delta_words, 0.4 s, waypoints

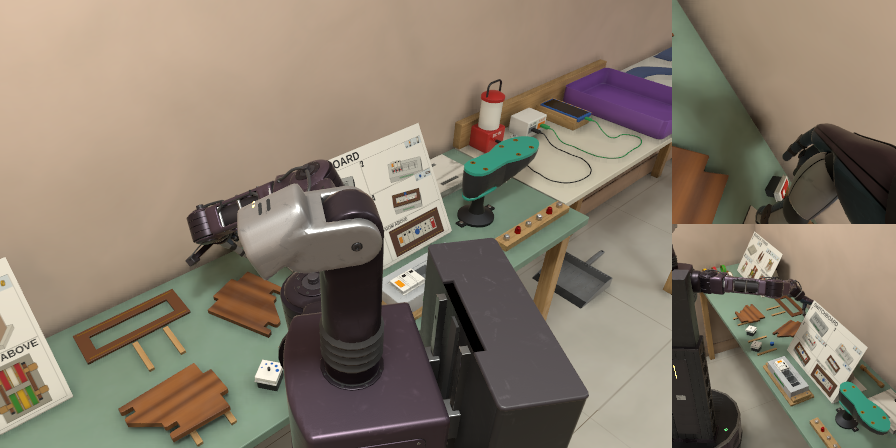R -246 838 1033, 49 84 24, -45 1 89, 38, tips 13 5 104, 13 73 105, 5 37 62, -8 34 56, -17 33 50. Base. Camera 1713, -1 60 80, 100 2 0

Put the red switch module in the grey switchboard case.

R right 85 down 34 away 114 tipaway 3 cw 11 tipright 6 open 1t500501500i500500500m500499500r500500500l500500500 B500500500
